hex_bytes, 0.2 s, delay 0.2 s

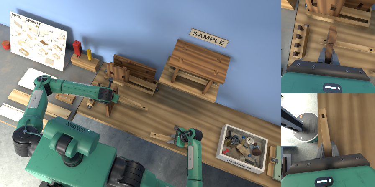R 321 1517 493, -53 84 13, 25 1 97, 22. L -52 1406 724, 15 90 40, 94 0 -35, 18. Base. Camera 1541, 8 88 47, 100 -9 0

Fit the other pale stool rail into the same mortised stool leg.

8FD824785800800800FFF801804801800800800FFF800800800
